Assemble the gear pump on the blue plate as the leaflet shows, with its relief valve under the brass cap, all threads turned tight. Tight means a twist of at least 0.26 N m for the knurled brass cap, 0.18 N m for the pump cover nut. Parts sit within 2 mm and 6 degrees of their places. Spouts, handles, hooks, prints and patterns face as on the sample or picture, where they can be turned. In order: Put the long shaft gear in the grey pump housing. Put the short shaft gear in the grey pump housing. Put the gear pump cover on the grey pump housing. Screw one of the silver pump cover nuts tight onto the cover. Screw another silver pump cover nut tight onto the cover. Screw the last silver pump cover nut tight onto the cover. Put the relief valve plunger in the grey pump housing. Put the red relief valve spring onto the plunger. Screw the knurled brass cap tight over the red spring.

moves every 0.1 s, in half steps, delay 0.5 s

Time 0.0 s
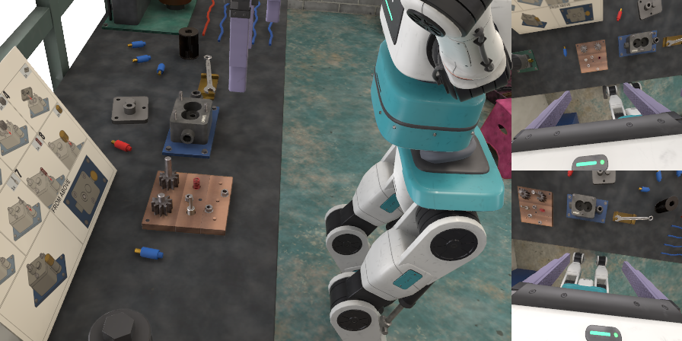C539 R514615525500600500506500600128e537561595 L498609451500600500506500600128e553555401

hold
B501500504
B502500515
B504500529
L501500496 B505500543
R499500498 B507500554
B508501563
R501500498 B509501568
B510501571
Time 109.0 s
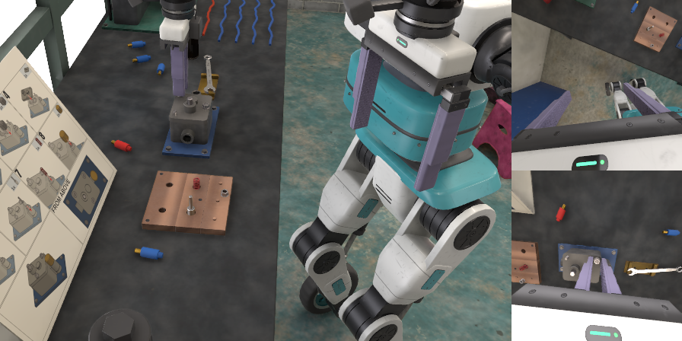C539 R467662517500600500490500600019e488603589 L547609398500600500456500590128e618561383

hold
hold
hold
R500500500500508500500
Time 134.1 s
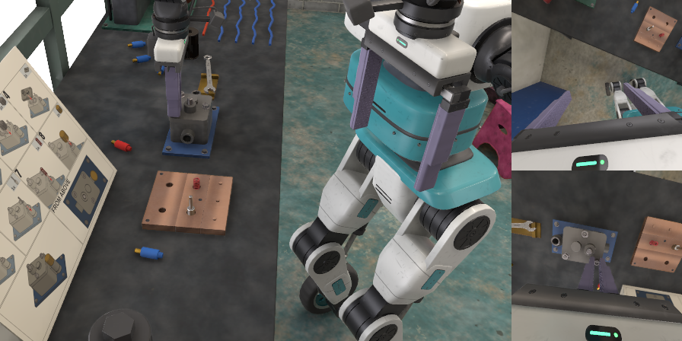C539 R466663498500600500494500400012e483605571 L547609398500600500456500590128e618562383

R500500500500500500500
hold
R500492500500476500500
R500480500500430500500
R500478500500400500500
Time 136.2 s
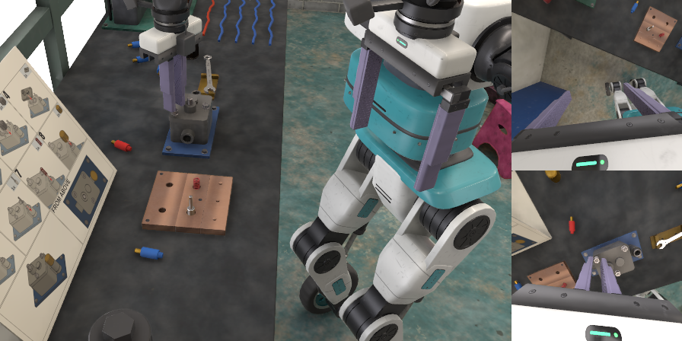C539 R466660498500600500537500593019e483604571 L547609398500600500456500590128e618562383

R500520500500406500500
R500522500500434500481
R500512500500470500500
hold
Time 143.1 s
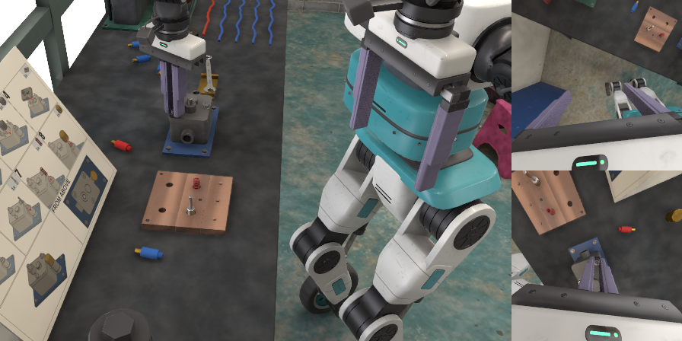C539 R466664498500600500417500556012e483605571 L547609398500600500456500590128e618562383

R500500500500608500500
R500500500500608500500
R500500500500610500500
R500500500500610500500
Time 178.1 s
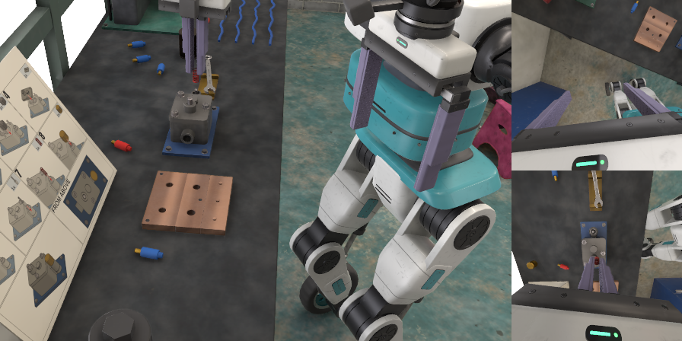C539 R475644513500600499597500476012e488594586 L547609398500600500456500590128e618562383

R500516500
hold
hold
hold
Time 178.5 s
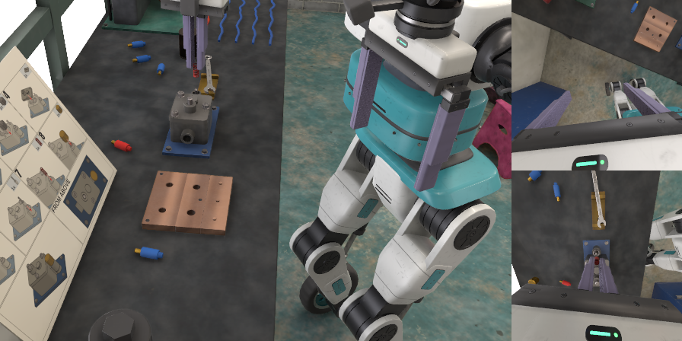C539 R475653525500600500597500477012e493598597 L547609398500600500456500590128e618562383

R500506500
R501514498
R500520500
R500524500
R500524500
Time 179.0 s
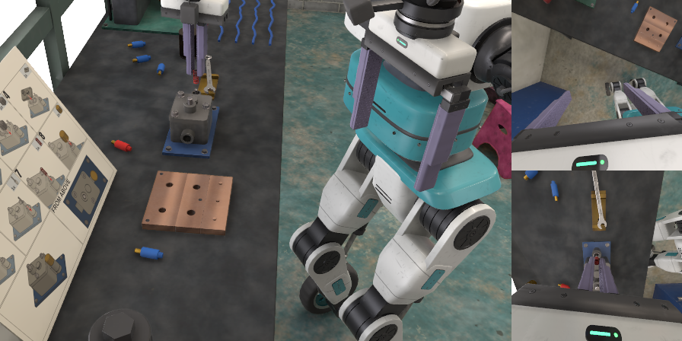C539 R475655525500600500597500476012e493599597 L547609398500600500456500590128e618562383

R500524500
R498522499
R498522499
R500520500
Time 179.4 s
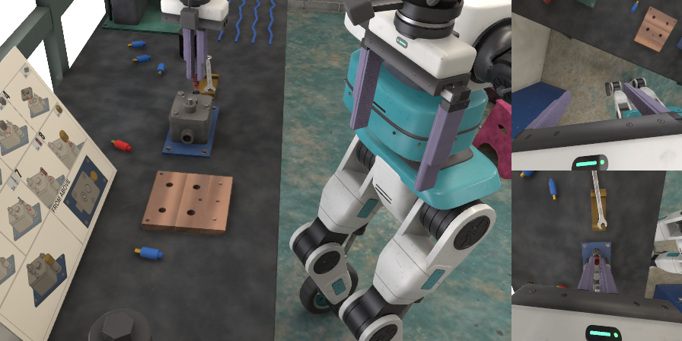C539 R475659525500600500597500476012e493600597 L547609398500600500456500590128e618562383

R500518500
R500510500
hold
hold
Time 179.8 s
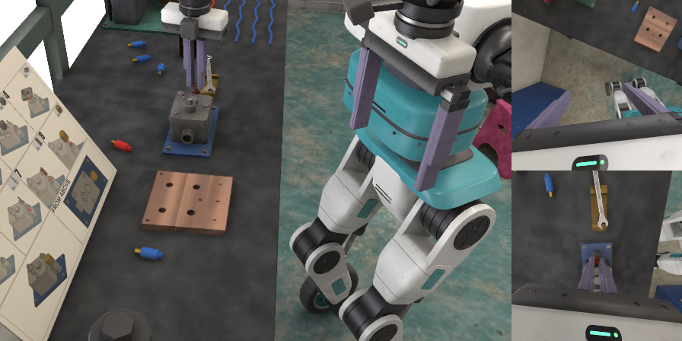C539 R474664525500600500597500476012e493602597 L547609398500600500456500590128e618562383

R500502500500500500507
hold
hold
hold
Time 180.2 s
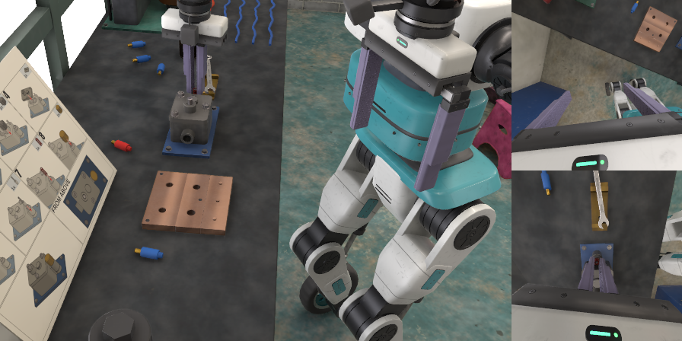C539 R474666525500600500597500476012e493603597 L547609398500600500456500590128e618562383

hold
hold
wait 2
R500488500
R496476499500502500531
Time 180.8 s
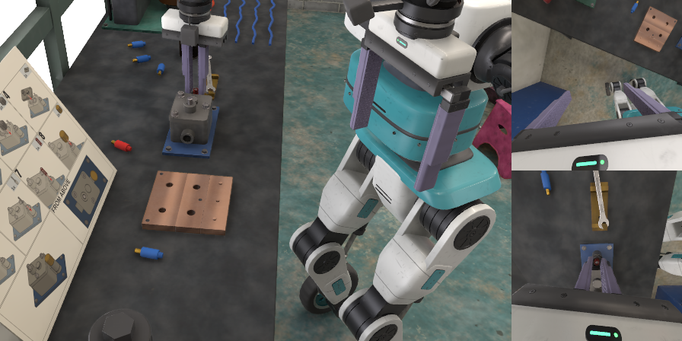C539 R474666525500600500597500476019e493603597 L547609398500600500456500590128e618562383

R476464489493514502500
R452462477488526505500
R430476466484534506500e492492485
R412492459483540508500e487492478
R403502459485540510500
R401508458484540512500
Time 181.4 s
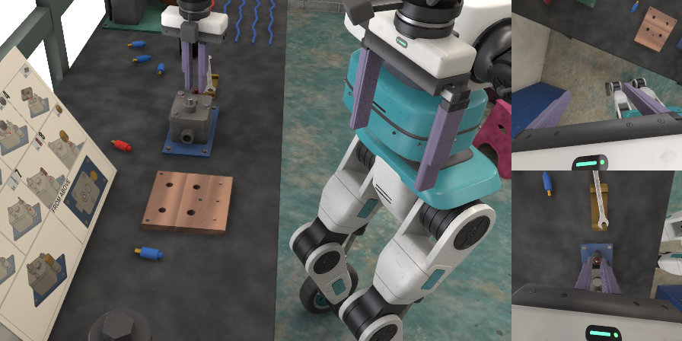C539 R473663524500600499597500474019e493602597 L547609398500600500456500590128e618562383

R401510458484540512500
R401508458486540515500
R403508461487542517500
R403508461487542517500
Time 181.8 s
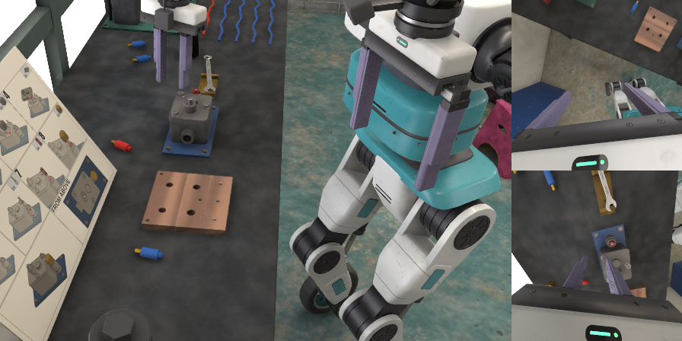C539 R457658516493599489586500449050e490601592 L547609398500600500456500590128e618562383

R402514463489540518500
R406522466491538518500
R423532473493536517500
R443540480496530515500
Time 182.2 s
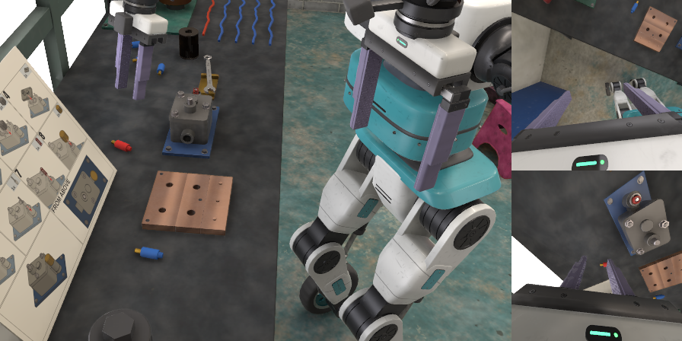C539 R435660507480596482567500425050e486603583 L547609398500600500456500590128e618562383

R470536490497520512500
R488526497497512510500
R496514499
hold
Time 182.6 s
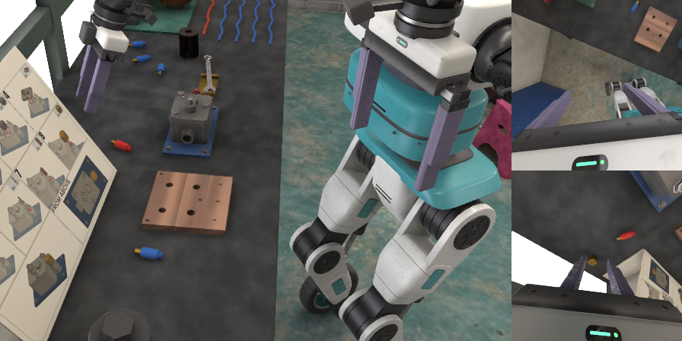C539 R415664499464592483541500409050e483606571 L547609398500600500456500590128e618562383

R500500500500500500500
hold
R500502500
R496508499
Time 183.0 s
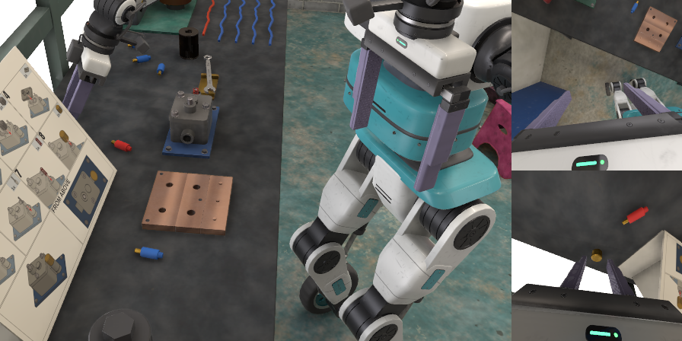C539 R409671497455588487528500404050e482609568 L547609398500600500456500590128e618562383

R492516500
R488524497
R486530496
R488524497
R490516497
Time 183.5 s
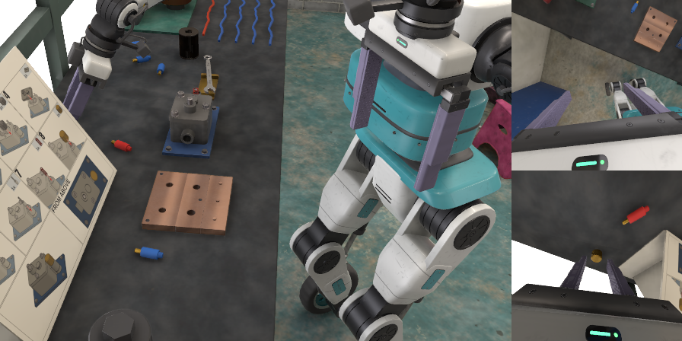C539 R409671497455588487528500404050e482609568 L547609398500600500456500590128e618562383

hold
R500504500500502500500
R500500500500502500460
R500500500500500500460
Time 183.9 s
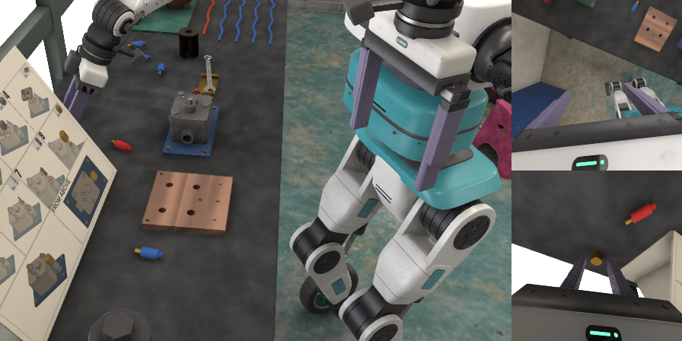C539 R406677497455588487528500404050e482611565 L547609398500600500456500590128e618562383

R499498502500500500460
R499500502500500500460
R500500500500500500490
R500500500500500500490
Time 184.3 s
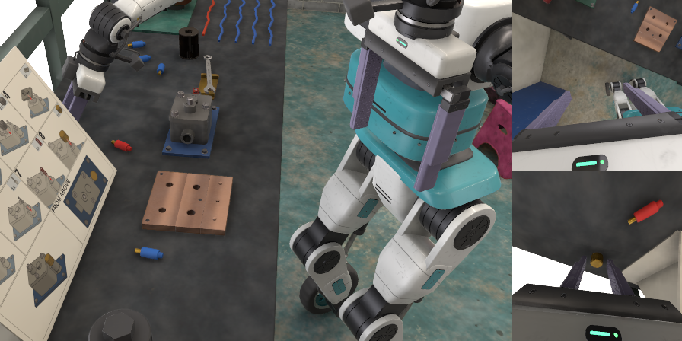C539 R405678496455588487527500404050e482612564 L547609398500600500456500590128e618562383

R500500500500500500490
hold
hold
hold
